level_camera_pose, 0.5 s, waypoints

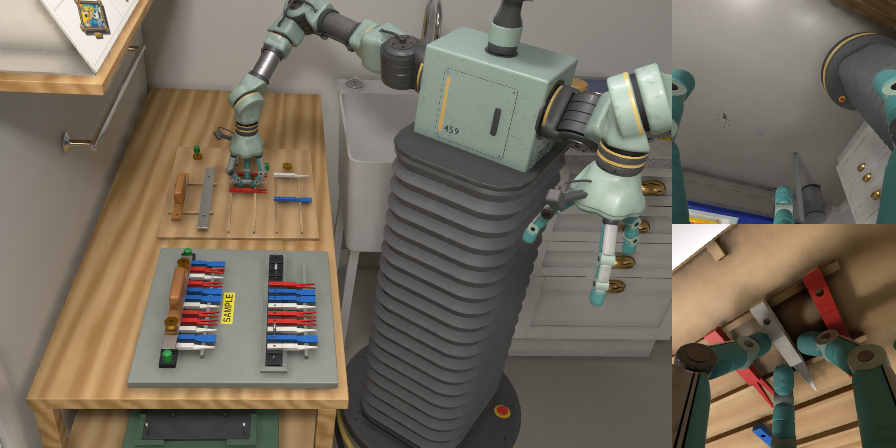R -177 988 1610, 0 100 0, 83 0 57, 25, tips 0 -20 147, 18 11 147, -17 10 147. L 389 558 756, 0 100 0, -81 0 59, 142, tips 0 82 147, 71 -41 147, -71 -41 147. Base. Camera 1818, 4 57 82, 100 -7 0
R456747652500600500583500557025t500500500i500500500m500500500 L597639439500600500419500559142t500500500i500500500m500500500 B500500500

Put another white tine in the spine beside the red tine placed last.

R456747652500600500583500556002t500507500i495497499m505497500
